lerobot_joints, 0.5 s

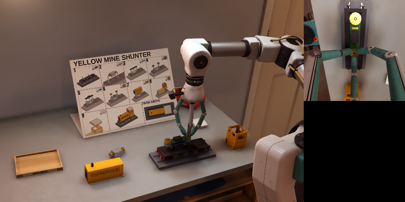R joints 110 29 -94 100 -78 90 -72, 484 -19 99, 0 0 -100, 80 -61 0, 12, tips 0 -11 198, 11 7 198, -11 6 198. Torso joints 263. Camera -419 768 878, 72 -50 -48, -54 -84 5
{"j1.pos": 110.3, "j2.pos": 29.5, "j3.pos": -94.2, "j4.pos": 100.4, "j5.pos": -77.9, "j6.pos": 90.4, "j7.pos": -72.1, "grip.pos": 7, "thumb_x.pos": 0.0, "thumb_y.pos": -11.3, "thumb_z.pos": 197.7, "index_x.pos": 11.1, "index_y.pos": 6.7, "index_z.pos": 198.3, "middle_x.pos": -11.5, "middle_y.pos": 6.0, "middle_z.pos": 198.1, "t1.pos": 263.2}

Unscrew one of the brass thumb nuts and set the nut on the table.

{"j1.pos": 106.5, "j2.pos": 29.5, "j3.pos": -90.0, "j4.pos": 100.3, "j5.pos": -80.6, "j6.pos": 93.3, "j7.pos": -144.7, "grip.pos": 0, "thumb_x.pos": 0.0, "thumb_y.pos": -5.4, "thumb_z.pos": 196.1, "index_x.pos": 0.8, "index_y.pos": 0.1, "index_z.pos": 194.6, "middle_x.pos": -2.0, "middle_y.pos": 1.1, "middle_z.pos": 194.5, "t1.pos": 263.7}
